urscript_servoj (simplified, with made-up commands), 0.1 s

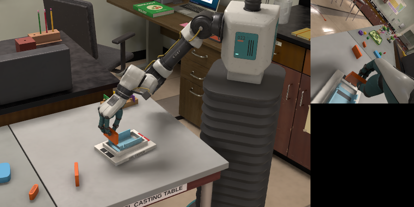R joints 5 38 119 12 -91 40, 435 -427 112, -2 -9 -100, 87 -49 3, 8, tips 15 36 124, 24 59 125, 6 59 125, -10 43 56, -22 42 51. Torso joints 381. Base. Camera 1820 201 1058, -83 -27 -48, -32 95 1
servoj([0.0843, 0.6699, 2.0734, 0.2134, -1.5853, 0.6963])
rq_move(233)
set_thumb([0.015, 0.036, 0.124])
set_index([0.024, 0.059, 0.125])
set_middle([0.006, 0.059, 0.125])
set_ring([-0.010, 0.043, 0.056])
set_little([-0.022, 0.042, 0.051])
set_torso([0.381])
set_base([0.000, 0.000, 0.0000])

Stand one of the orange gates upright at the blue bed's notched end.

servoj([0.0745, 0.6631, 2.0697, 0.1948, -1.5860, 0.7035])
rq_move(255)
set_thumb([0.016, 0.048, 0.120])
set_index([0.023, 0.053, 0.123])
set_middle([0.006, 0.054, 0.122])
set_little([-0.021, 0.041, 0.052])
set_base([0.000, 0.000, 0.0001])
